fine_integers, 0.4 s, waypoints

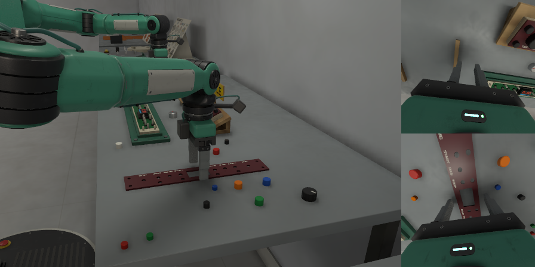R 560 -369 823, 0 0 -100, 0 -100 0, 76. L 588 299 888, 0 0 -100, 0 -100 0, 31. Base. Camera 374 -1029 1179, 26 89 -37, 96 -28 0
55976,-36937,82325,-31413,-33,8,7600,58759,29918,88767,31368,-8,-2,3125,0,0,0

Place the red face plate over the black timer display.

56034,-36788,81395,-31414,-34,-6,7000,58764,29894,88771,31355,-8,-5,3125,1,0,0
